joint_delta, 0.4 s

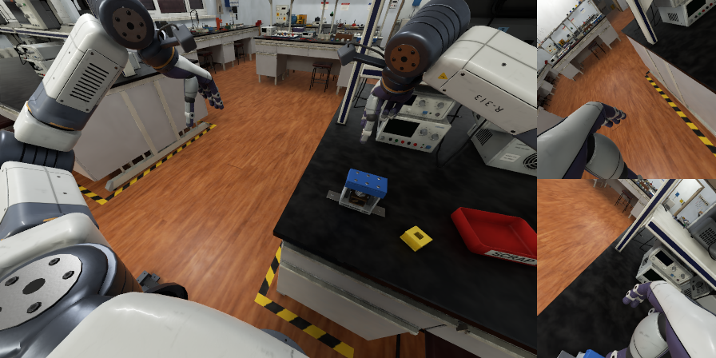R joints 102 16 -76 84 -114 94 -115, 614 -4 217, 0 0 -100, 100 0 0, 77, tips 15 0 124, 24 90 125, 6 94 125, -10 40 67, -22 39 60. L joints 81 77 -40 113 83 -98 31, 467 392 242, 0 0 -100, -100 0 0, 96, tips 15 12 123, 21 -106 124, 4 -106 125, -13 -107 122, -28 -104 102. Torso joints 534. Base. Camera 123 37 449, 64 32 -70, 44 -90 0

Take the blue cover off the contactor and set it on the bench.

R443581474656469490579495t500503500i500500500m500497500r500500499l500500500
